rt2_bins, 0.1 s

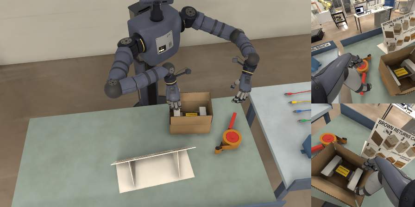R 413 -141 1013, -10 32 -94, 78 -56 -28, 70, tips 15 4 124, 21 89 126, 4 89 125, -12 90 122, -27 90 109. L 592 104 1040, -27 -34 -90, -82 58 3, 65, tips 15 -7 124, 21 -87 126, 4 -87 125, -12 -88 122, -27 -89 109. Base. Camera 1159 -823 2273, -51 35 -79, 62 79 -4

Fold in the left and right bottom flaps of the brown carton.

0 119 114 128 142 130 129 70 128 128 128 128 128 128 128 128 128 128 128 128 128 128 128 119 118 121 128 128 128 84 128 128 128 128 128 128 128 128 128 128 128 128 128 128 128 128 128 128
